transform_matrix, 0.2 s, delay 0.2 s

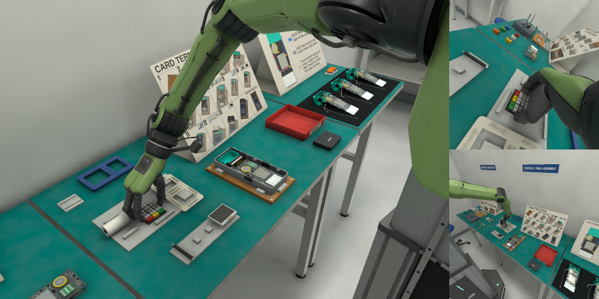R 194 -555 839, 1 -1 -100, 98 18 1, 46, tips 16 15 125, 24 76 125, 6 76 125, -10 43 56. Base. Camera 455 33 1443, -53 -63 -57, -76 65 0
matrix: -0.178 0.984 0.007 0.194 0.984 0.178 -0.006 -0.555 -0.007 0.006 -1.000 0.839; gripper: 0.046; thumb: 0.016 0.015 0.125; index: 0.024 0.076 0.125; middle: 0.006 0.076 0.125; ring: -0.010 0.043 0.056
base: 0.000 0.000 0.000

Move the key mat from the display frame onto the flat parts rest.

matrix: -0.177 0.984 0.005 0.193 0.984 0.177 -0.007 -0.554 -0.008 0.004 -1.000 0.839; gripper: 0.055; thumb: 0.016 0.010 0.125; index: 0.024 0.081 0.126; middle: 0.006 0.081 0.125; ring: -0.010 0.042 0.056
